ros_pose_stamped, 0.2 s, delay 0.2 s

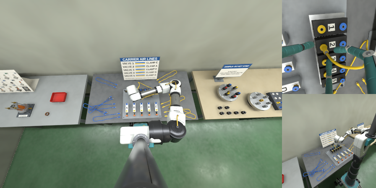R 442 31 109, 28 -11 -96, 78 -56 29, 44, tips 0 -46 200, 17 10 199, -17 10 200. Base. Head -2 69. Camera 33 -7 1137, 36 -1 -93, -4 -100 0
pose: {position: {x: 0.4419, y: 0.0313, z: 0.1088}, orientation: {x: 0.876, y: 0.458, z: 0.099, w: 0.112}}
gripper: {position: 0.0440}
thumb: {thumb_x: 0.0000, thumb_y: -0.0461, thumb_z: 0.1997}
index: {index_x: 0.0169, index_y: 0.0096, index_z: 0.1991}
middle: {middle_x: -0.0170, middle_y: 0.0098, middle_z: 0.1996}
base: {forward: 0.0000, left: 0.0000, turn_left: 0.000}
head: {pan: -0.037, tilt: 1.200}

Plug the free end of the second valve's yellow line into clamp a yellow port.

pose: {position: {x: 0.4419, y: 0.0312, z: 0.1342}, orientation: {x: 0.876, y: 0.458, z: 0.099, w: 0.112}}
gripper: {position: 0.0446}
thumb: {thumb_x: 0.0000, thumb_y: -0.0463, thumb_z: 0.1996}
index: {index_x: 0.0168, index_y: 0.0094, index_z: 0.1994}
middle: {middle_x: -0.0165, middle_y: 0.0099, middle_z: 0.1996}
base: {forward: 0.0000, left: -0.0002, turn_left: 0.000}
